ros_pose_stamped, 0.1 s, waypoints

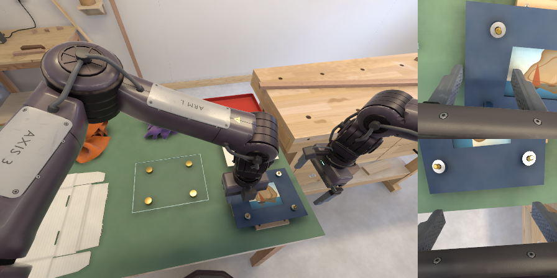R 420 -287 63, -4 17 -98, 98 21 0, 110. L 376 -83 43, 0 0 -100, 21 -98 0, 61. Base. Head 2 50. Camera 133 0 600, 64 2 -77, 4 -100 0
right_pose: {position: {x: 0.4201, y: -0.2872, z: 0.0635}, orientation: {x: -0.625, y: -0.776, z: -0.054, w: 0.069}}
right_gripper: {position: 0.1100}
left_pose: {position: {x: 0.3761, y: -0.0830, z: 0.0431}, orientation: {x: 0.994, y: 0.108, z: -0.001, w: 0.001}}
left_gripper: {position: 0.0609}
base: {forward: 0.0000, left: 0.0000, turn_left: 0.000}
head: {pan: 0.036, tilt: 0.872}

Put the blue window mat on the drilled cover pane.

right_pose: {position: {x: 0.4201, y: -0.2870, z: 0.0636}, orientation: {x: -0.625, y: -0.776, z: -0.054, w: 0.069}}
left_pose: {position: {x: 0.3759, y: -0.0819, z: 0.0360}, orientation: {x: 0.995, y: 0.105, z: 0.001, w: 0.002}}
base: {forward: 0.0001, left: -0.0001, turn_left: 0.000}
head: {pan: 0.027, tilt: 0.873}
